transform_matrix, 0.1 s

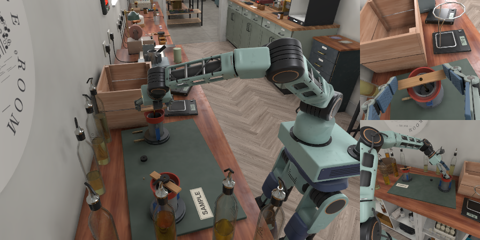R 624 -196 175, 8 -71 -70, -99 -11 0, 106. Base. Camera 629 699 691, -10 -83 -56, -99 15 -3
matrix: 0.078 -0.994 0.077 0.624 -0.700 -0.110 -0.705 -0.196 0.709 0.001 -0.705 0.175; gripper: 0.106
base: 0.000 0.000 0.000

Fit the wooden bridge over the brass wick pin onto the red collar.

matrix: 0.079 -0.994 0.077 0.624 -0.702 -0.110 -0.704 -0.196 0.708 0.001 -0.706 0.163; gripper: 0.097
